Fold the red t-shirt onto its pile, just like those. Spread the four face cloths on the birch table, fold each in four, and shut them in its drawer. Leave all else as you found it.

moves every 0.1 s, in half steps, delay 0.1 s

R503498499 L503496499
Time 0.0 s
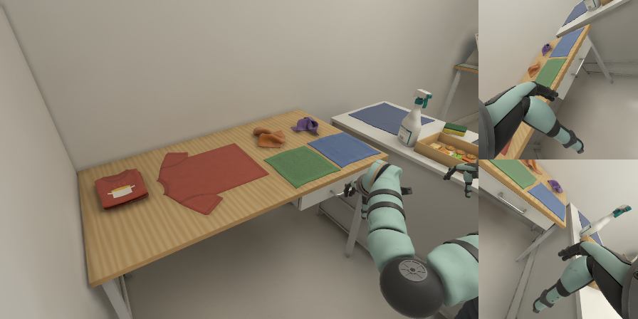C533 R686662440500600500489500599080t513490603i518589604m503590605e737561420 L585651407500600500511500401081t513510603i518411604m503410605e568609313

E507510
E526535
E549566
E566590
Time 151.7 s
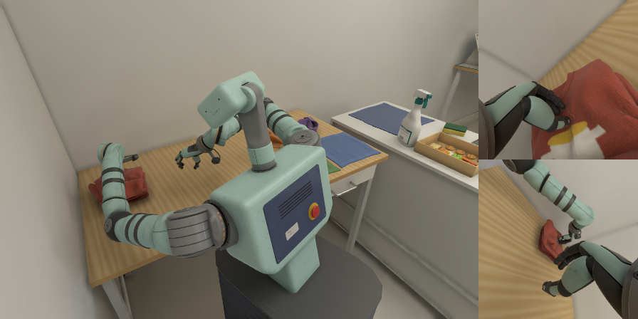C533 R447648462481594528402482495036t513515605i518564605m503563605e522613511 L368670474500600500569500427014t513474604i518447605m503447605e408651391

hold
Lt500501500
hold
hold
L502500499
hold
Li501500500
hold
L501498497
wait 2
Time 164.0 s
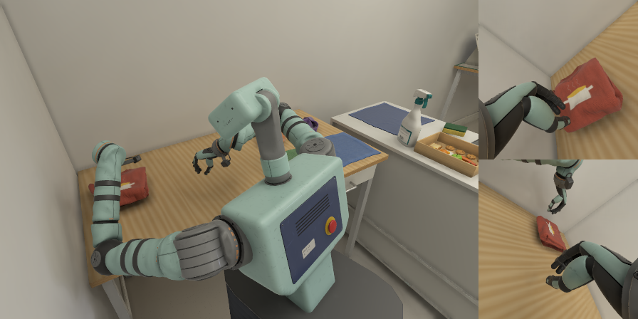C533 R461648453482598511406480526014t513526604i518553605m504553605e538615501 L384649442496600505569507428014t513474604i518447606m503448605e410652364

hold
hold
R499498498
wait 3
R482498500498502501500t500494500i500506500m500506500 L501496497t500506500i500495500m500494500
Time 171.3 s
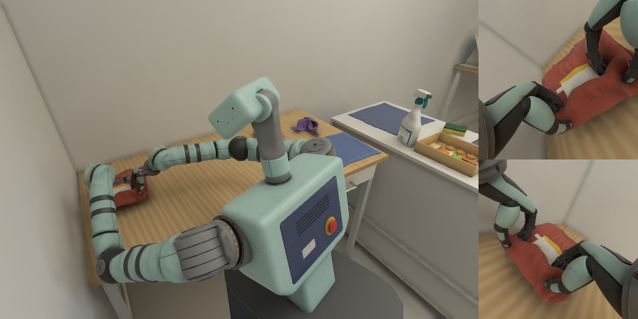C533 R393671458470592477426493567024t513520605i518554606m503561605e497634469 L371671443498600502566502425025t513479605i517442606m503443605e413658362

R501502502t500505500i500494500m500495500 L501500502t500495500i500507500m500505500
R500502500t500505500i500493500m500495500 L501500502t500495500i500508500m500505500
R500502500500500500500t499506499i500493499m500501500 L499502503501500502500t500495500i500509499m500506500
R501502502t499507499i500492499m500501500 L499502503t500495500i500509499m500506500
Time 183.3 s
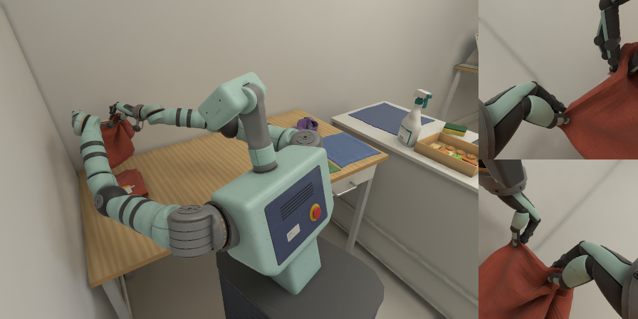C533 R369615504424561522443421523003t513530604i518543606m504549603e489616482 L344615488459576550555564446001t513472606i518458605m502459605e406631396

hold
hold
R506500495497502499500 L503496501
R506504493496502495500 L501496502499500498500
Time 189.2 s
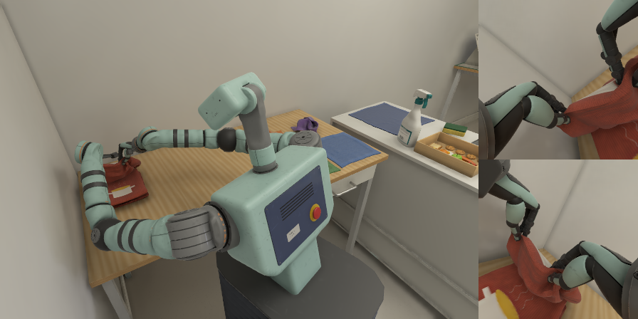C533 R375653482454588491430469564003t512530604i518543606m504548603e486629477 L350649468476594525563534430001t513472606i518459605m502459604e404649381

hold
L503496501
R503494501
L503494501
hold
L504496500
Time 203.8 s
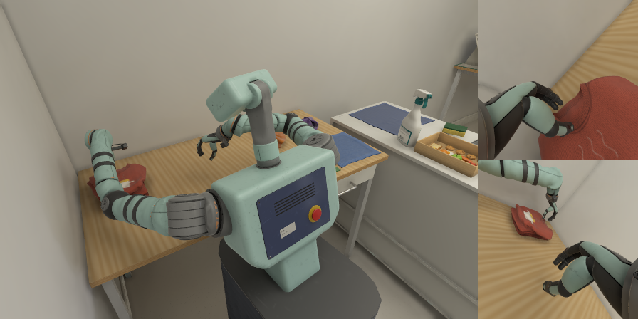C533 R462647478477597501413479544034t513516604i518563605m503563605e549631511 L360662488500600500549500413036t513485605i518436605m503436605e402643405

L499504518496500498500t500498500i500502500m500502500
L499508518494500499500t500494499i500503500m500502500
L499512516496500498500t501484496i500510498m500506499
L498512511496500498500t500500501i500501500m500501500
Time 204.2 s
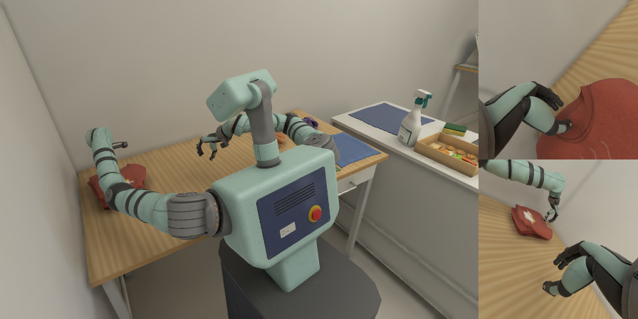C533 R462647478477597501413479544034t513516604i518563605m503563605e549631511 L359664492502600496549496413029t513480604i518439605m503438605e405639411

L499514506496500498500t501490498i500507499m500505499
L502516503497500500500t499510502i500495501m500499501
L501516502497498500500
L502512499
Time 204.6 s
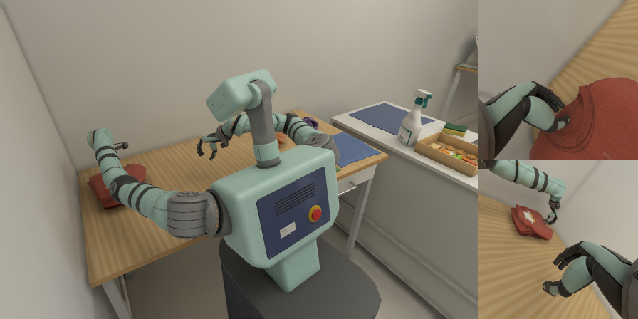C533 R462647478477597501413479544034t513516604i518563605m503563605e549631511 L358668494504600493549492413016t514472603i518445604m503442604e407636415

hold
hold
hold
hold
hold
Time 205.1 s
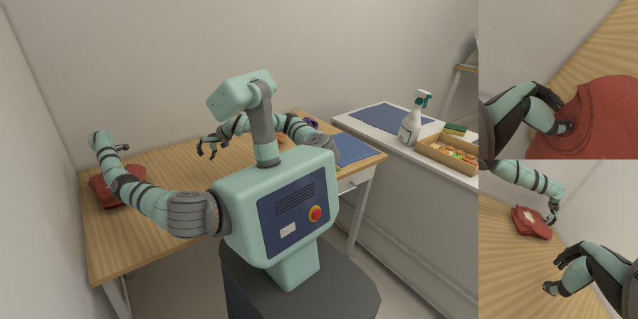C533 R462647478477597501413479544034t513516604i518563605m503563605e549631511 L358670494504600492549491413028t512481604i518440605m503440605e407635416

hold
L504498495
hold
L505496496
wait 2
L505496496499502498500
L505498496496502498500
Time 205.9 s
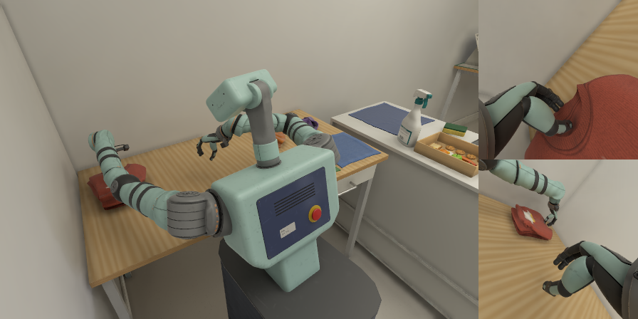C533 R462647478477597501413479544034t513516604i518563605m503563605e549631511 L358671494504600492549491413028t512481604i518440605m503440605e407636416

L505500496493500498500
L505500496495500496500
L505498496496500498500
L505498496496500498500
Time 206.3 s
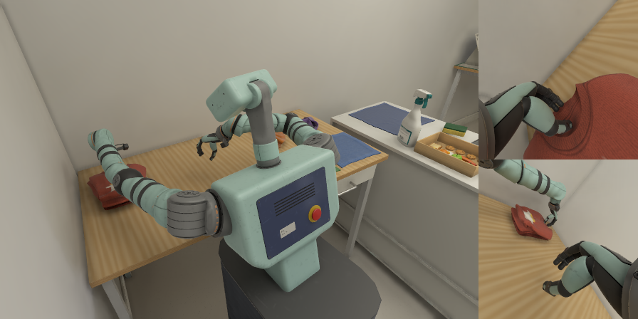C533 R462647479477597501413479544034t513516604i518563605m503563605e549631511 L358671494507599489548487413028t512481604i518440605m503440605e409631419

hold
hold
hold
hold
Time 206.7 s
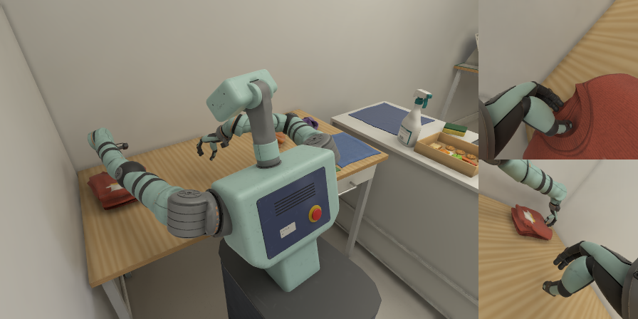C533 R462647478477597501413479544034t513516604i518563605m503563605e549631511 L358672494508599487548485414028t512481604i518440605m503440605e411627422

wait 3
L506498495t500495500i500503500m500505500
L506498495501500502500
L505496496504500502500t500495500i500503500m500505500
L505496496504500502500t500496500i500504500m500505500
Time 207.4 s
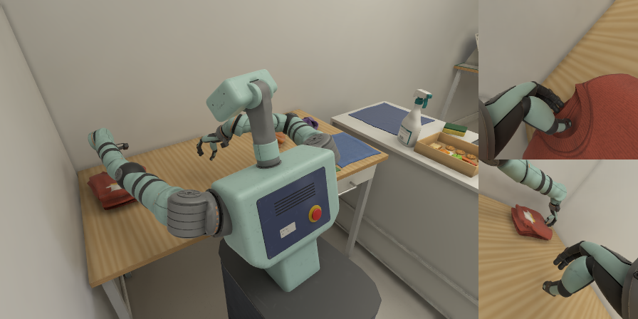C533 R462647479477597501413479544034t513516604i518563605m503563605e549631511 L358672495507599487548486414021t512477604i518443605m503444605e411628422

L505496496504500502500t500496500m500505500
L505496496504500502500t500496500i500504500m500505500
Lt500496500i500504500m500505500
L505496496504500502500t500496500i500504500m500505500
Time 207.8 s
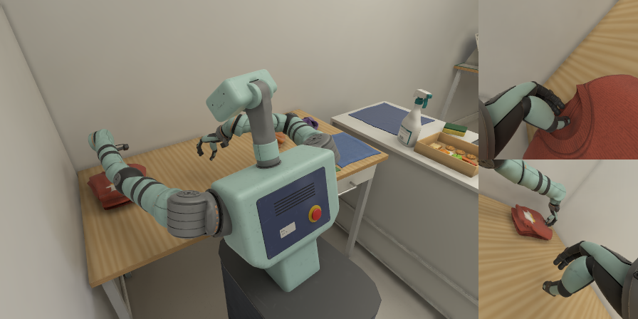C533 R462647478477597501413479544034t513516604i518563605m503563605e549631511 L358672495506599490549489413012t513473604i518447605m503450605e409631420

L503496498t500496500i500504500m500505500
L503496498503500500500t500496500i500504500m500506500
L505496496501500502500t500495500i500504500m500506500
Lt500495500i500504500m500506500
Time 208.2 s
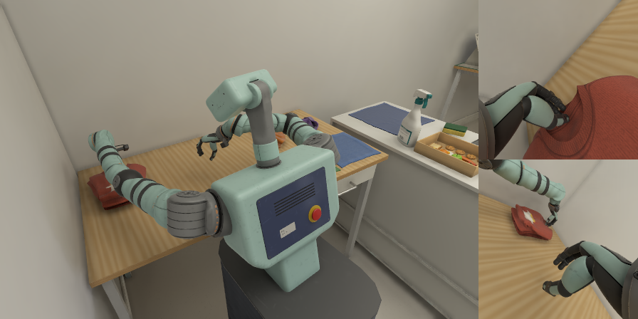C533 R462647478477597501413479544034t513516604i518563605m503563605e549631511 L358672496505600492549491413003t513469605i518451605m503456606e409633419

Lt500495500i500504500m500506499
Lt500494500i500505500
Lt500494500i500505500
Lt500493499i500505499
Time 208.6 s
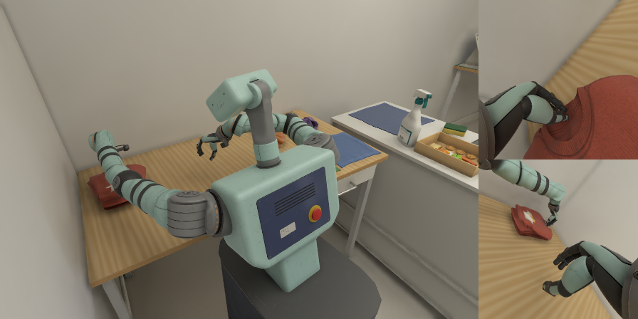C533 R462647478477597501413479544034t513516604i518563605m503563605e549631511 L358672495504600492549491413000t513466606i518456606m503460606e409633418

Li500506498
Lt501487496m501505498
Lt502474489i498513494m502509495
L505490494504500502500t505463480i497520489m502513492
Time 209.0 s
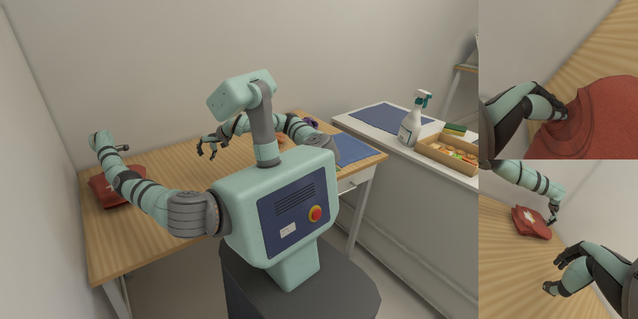C533 R462647478477597501413479544034t513516604i518563605m503563605e549631511 L358672495504600492549491413000t513464605i519458605m503461606e409633418

L506480491508500504500t506464478i496522487m502512492
L507472485511500505500t506472482i496518489m502508494
L510470483512500506500t506479486i497517490m501505497
L511470482515500507500
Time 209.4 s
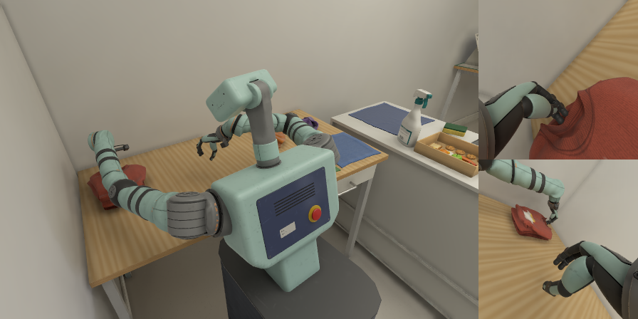C533 R462647478477597501413479544034t513516604i518563605m503563605e549631511 L358667493500600500549500413000t511447599i518463603m504468601e405640411

L512470479516500508500
L514470475516500508500
L517470473516500508500
L517474473513500508500
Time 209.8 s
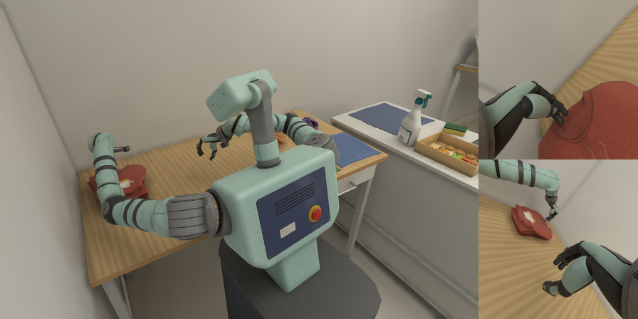C533 R462647478477597501413479544034t513516604i518563605m503563605e549631511 L361662490494599510549512413000t510447599i518463603m504468602e402646403

L517476473512500506500t502516505i500495502m499490503
L517480473512500506500t502517504i501494502
L514484475511500505500t501516505i501495502
L511490485t501512504i501499500m499492503
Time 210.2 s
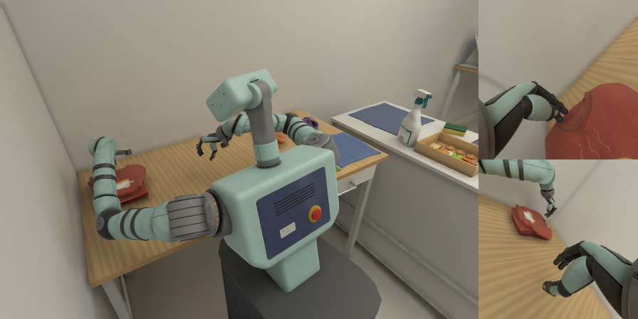C533 R462647478477597501413479544034t513516604i518563605m503563605e549631511 L364657484489597520548523415000t511450599i518460604m504466601e400652393

L505494494501500502500t500510505
L502496499i501499499m498492503
Li501498500
Lt499510505i501497500
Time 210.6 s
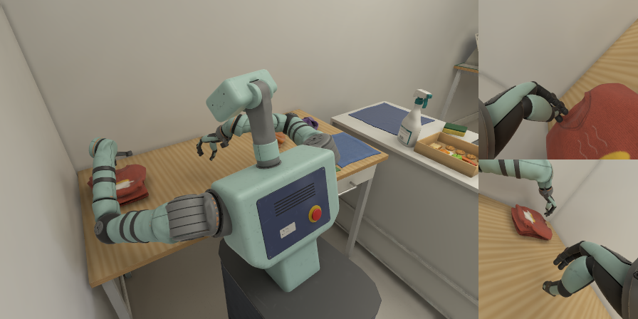C533 R462647478477597501413479544034t513516604i518563605m503563605e549631511 L364657483488597521548525416000t512452600i519461603m504465600e400653391

hold
hold
L501496502t499512504i501496502m498494503
hold
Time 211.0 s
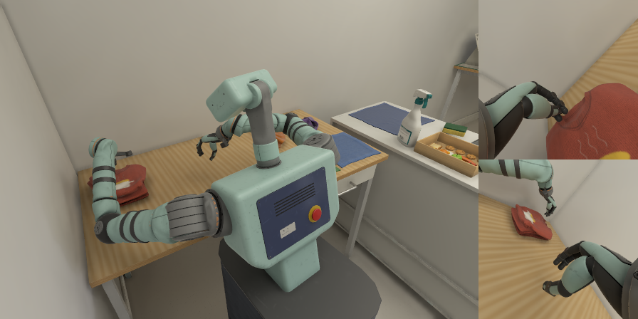C533 R462647478477597501413479544034t513516604i518563605m503563605e549631511 L364657483488597521548524416000t511452601i519460603m503463601e400653391

Lt498512503i502497501m499494503
Lt498512503i502497501
hold
Lt497509502i501499501m499495502
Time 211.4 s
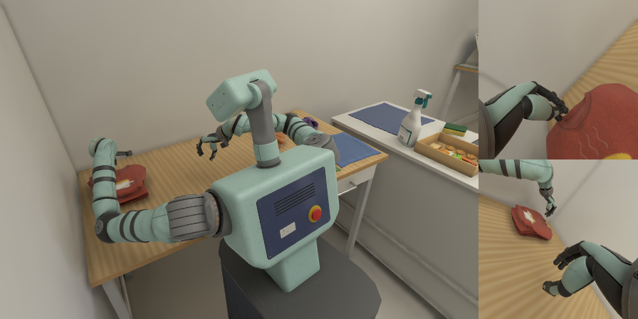C533 R462647478477597501413479544034t513516604i518563605m503563605e549631511 L364657483488597521548524416000t512453601i520459603m503463601e400653391

L502496499499500498500t497509503i501500500
L500496503496500498500t496518504i502492502m498488503
L499498506492500496500t497525505i502480503m499478504
L497500510491500494500t496534504i501473502m499472503
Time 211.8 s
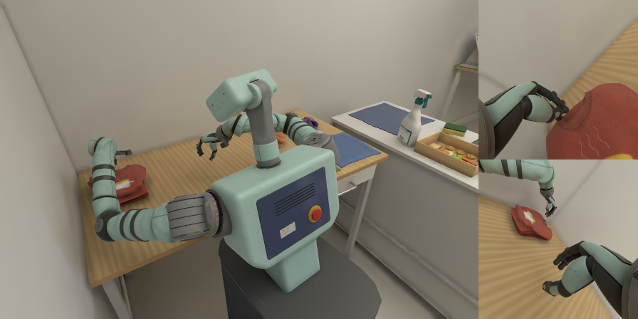C533 R462647478477597501413479544034t513516604i518563605m503563605e549631511 L364657484489598519548522415000t512456602i521457604m503459601e400652392

L497504512490500493500t497529502m500482501
L498508511487500492500t500517500i499488499m501488500
L497508510485500493500i498496499
L497510510485500493500t502502500i497499500
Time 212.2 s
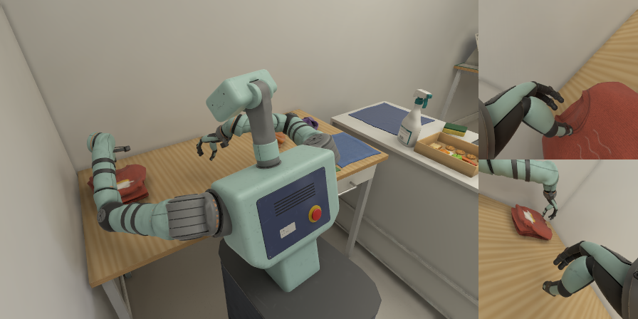C533 R462647478477597501413479544034t513516604i518563605m503563605e549631511 L363659486495599510549511413042t509488605i522433605m502435604e401648398

L499514508487500492500t502500499
L498516507487500492500
L499518506485500493500m500500501
L501520504488500494500t501500500i499501500
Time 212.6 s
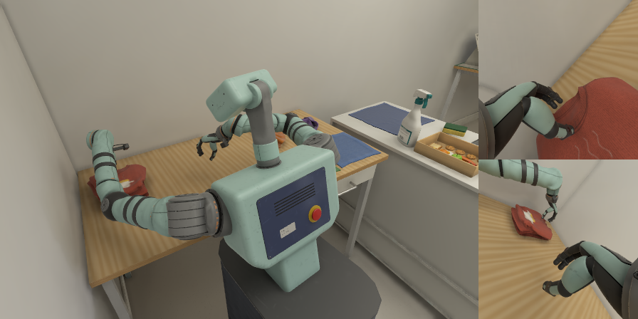C533 R462647478477597501413479544034t513516604i518563605m503563605e549631511 L361663488501600499549498413043t511489604i519432605m503433604e402644405

L501522502491500494500
L500522500491500494500
L503516500492500496500t501499500m501501500
L504508499
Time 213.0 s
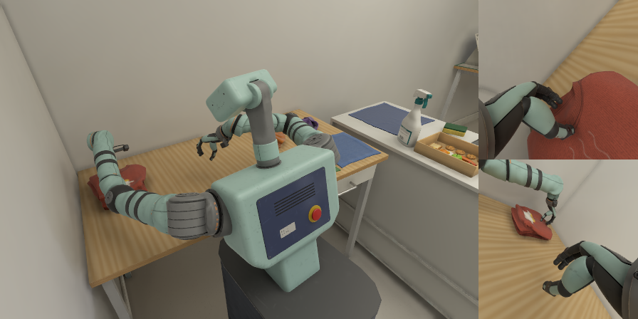C533 R462647478477597501413479544034t513516604i518563605m503563605e549631511 L361669489506599491549489413043t512489604i518433605m503433605e404641410

hold
hold
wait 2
L503498498
L503500498
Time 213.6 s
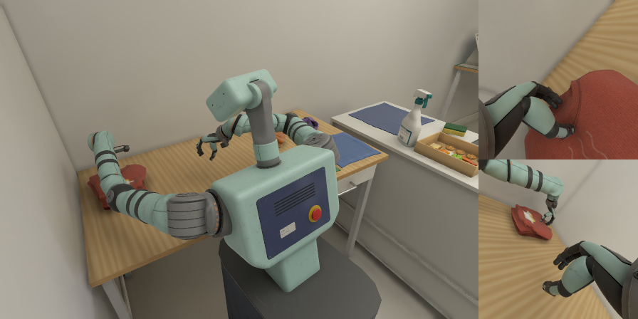C533 R462647478477597501413479544034t513516604i518563605m503563605e549631511 L361670489507599490549488413042t512488604i518433605m504434605e405641410

hold
L502498496
L502500496
hold
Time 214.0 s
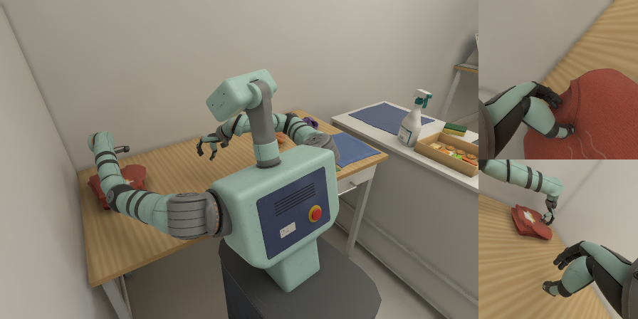C533 R462647478477597501413479544034t513516604i518563605m503563605e549631511 L361670489506599490549488413042t512488604i518433605m504434605e405641410

L503498498
Li499500500
L503498498
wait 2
Lt500499500i500501500
Lt500495500i500505500m500504500
L504498495
L505498494i500505500m500504500
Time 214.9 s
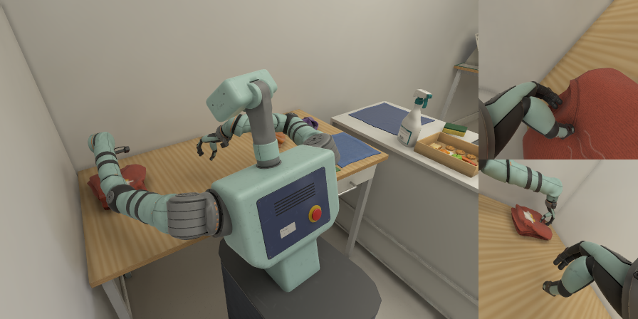C533 R462647478477597501413479544034t513516604i518563605m503563605e549631511 L361671489506599490549488413040t512487604i517434605m504434605e405641410

Lt500496500i500505500m500504500
L504498495t500496500i500505500m500504500
Lt500496500i500505500m500504500
L505496496t500496500i500506500m500504500
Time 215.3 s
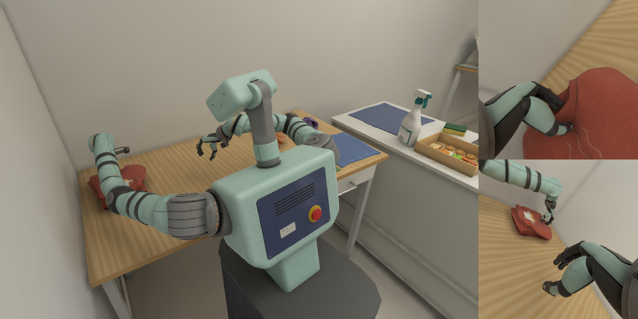C533 R462647478477597501413479544034t513516604i518563605m503563605e549631511 L362671488506599490549488414031t512483604i517440605m504439605e404642409

L506498495t500496500i500506500m500504500
Lt500495500i500506500m500504501
L504496495t500495500i500506500m500504501
L504496495t500495500i500506500m500505500
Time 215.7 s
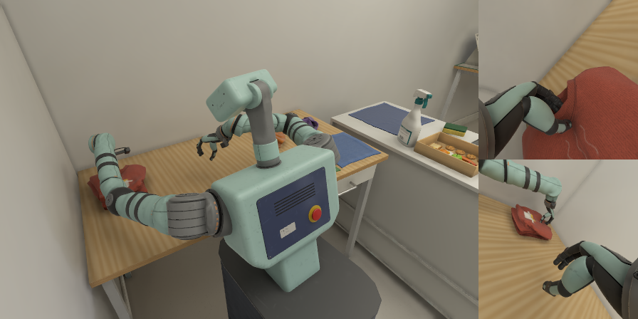C533 R462647478477597501413479544034t513516604i518563605m503563605e549631511 L362671487506599490549488413022t512479605i517446606m504444605e404643409

L504498495t500495500i500507500m500506500
L505500496t500494500i500507500m500506500
L505500496t500494499i500508499m500506499
Lt500493499i500509498m500506499
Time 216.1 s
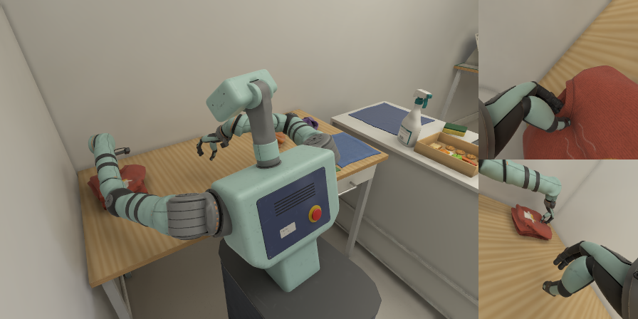C533 R462647478477597501413479544034t513516604i518563605m503563605e549631511 L362671487506599490549488413012t512475605i518452606m504449606e404643408

Lt501492499i500508497m500506499
Lt500498500i500507498m500505500
Li500502499m500505500
Lm500506500
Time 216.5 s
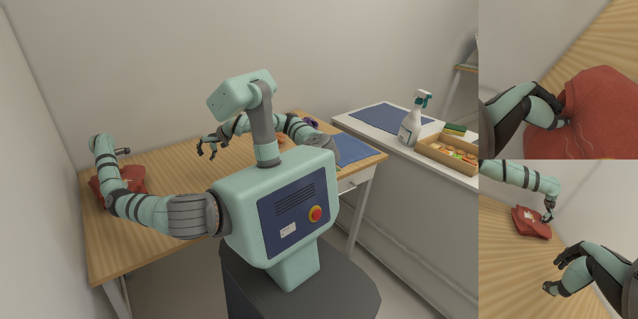C533 R462647478477597501413479544034t513516604i518563605m503563605e549631511 L362671487506599490549488413006t512474605i518457606m504455606e404643408

Lm500506499
Lt501491498i499504499m500502499
L504500495t502477493i498512495m500506496
Lt504466485i497520490m501509494
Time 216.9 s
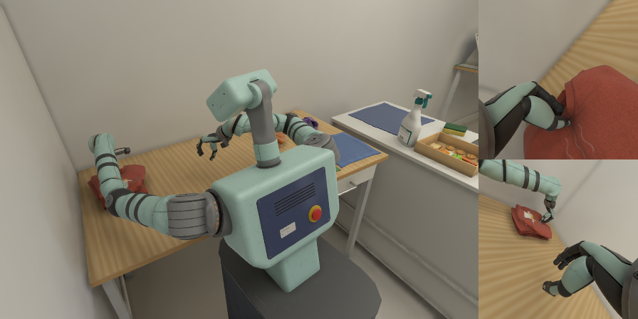C533 R462647478477597501413479544034t513516604i518563605m503563605e549631511 L362671487506599490549488413005t512476606i518459605m504458606e404643408

Lt505461480i496524486m501512492
L503496498501500502500i494522487
L503486498505500504500
L505476494509500506500i496523486m500512493
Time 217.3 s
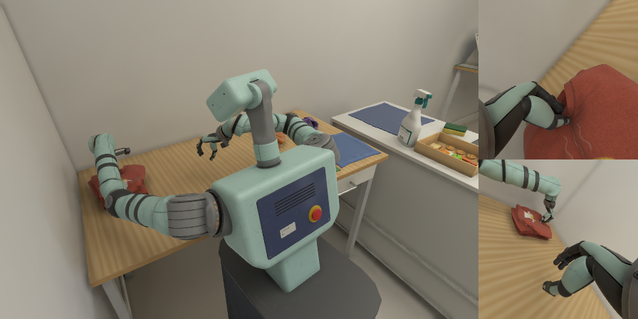C533 R462647478477597501413479544034t513516604i518563605m503563605e549631511 L363671487506599491549489413001t512472605i518460605m504458605e404644407

L507470490513500508500
L506468488514500509500
L508468487516500508500
L509470486516500508500
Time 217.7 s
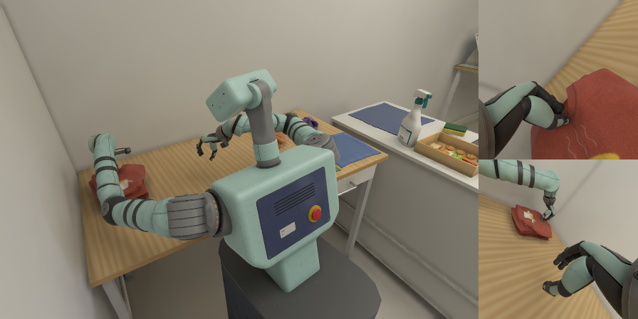C533 R462647478477597501413479544034t513516604i518563605m503563605e549631511 L363666485500600499549499413001t512472605i518460605m504458606e402647402

L510474483516500508500
L511478482515500507500
L511482485512500506500
L508486487509500506500
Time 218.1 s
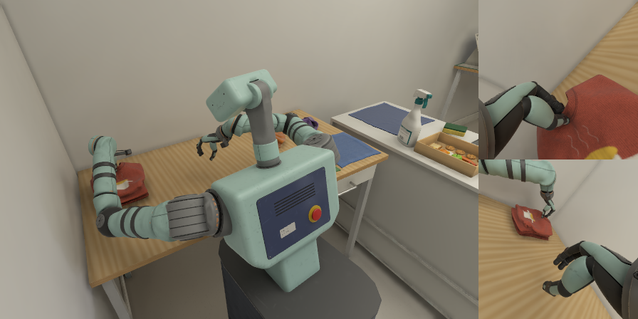C533 R462647478477597501413479544034t513516604i518563605m503563605e549631511 L365661482494599511549513414001t512472605i518460605m504458606e400651394

L506492491
hold
hold
hold
hold
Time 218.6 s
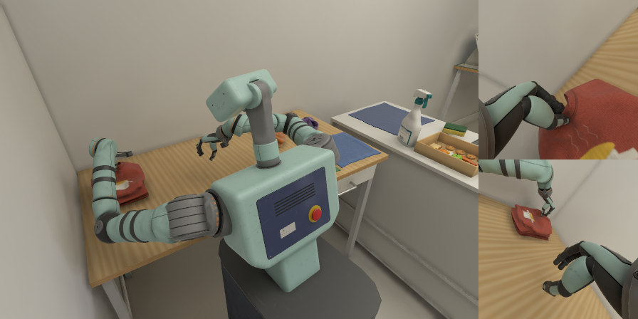C533 R462647478477597501413479544034t513516604i518563605m503563605e549631511 L365659481492599515549517414001t512472605i518460605m504458606e400653391

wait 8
L507490493501498502500
L511484485505498504500
L512482479507496502500
L515480477507496502500
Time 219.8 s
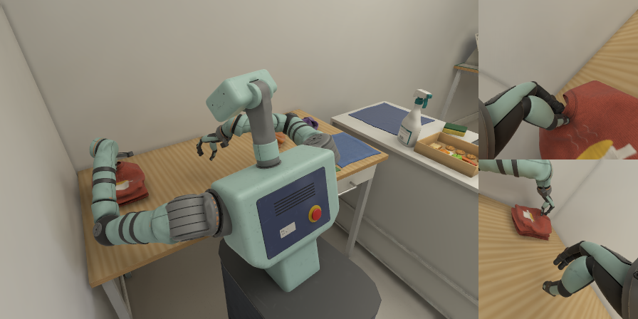C533 R462647478477597501413479544034t513516604i518563605m503563605e549631511 L367658479490598517549520415001t512472605i518460605m504458606e400653389

L515478477506496505500
L515478477506494505500
L514482478505494504500
L510484483504496502500
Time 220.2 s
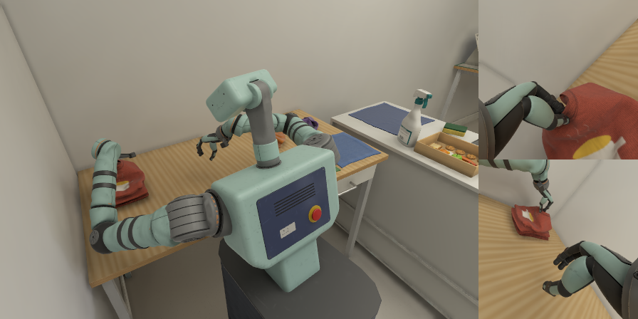C533 R462647478477597501413479544034t513516604i518563605m503563605e549631511 L369654474486597522552526419001t512472605i518460605m504458606e399655384

L507488490
hold
hold
hold
B497500500
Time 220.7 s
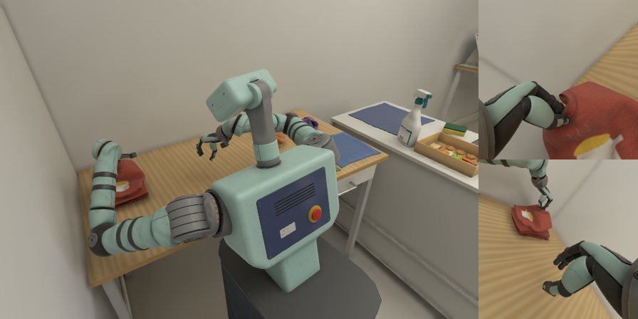C533 R462647478477597501413479544034t513516604i518563605m503563605e549631511 L370652472485596522553527420001t512472605i518460605m504458606e399655382

B486501500
B472503500
B459504500
B450505500
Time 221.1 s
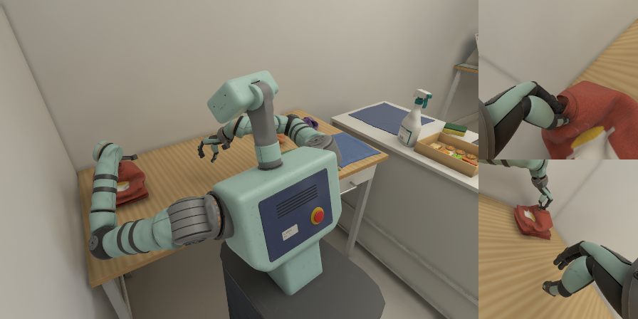C533 R464648474478597501412480544034t513516604i518563605m503563605e552631506 L373654468485597522553526419001t512472605i518460605m504458606e402655376

B444505500
B443505500
B446505501
B453504501
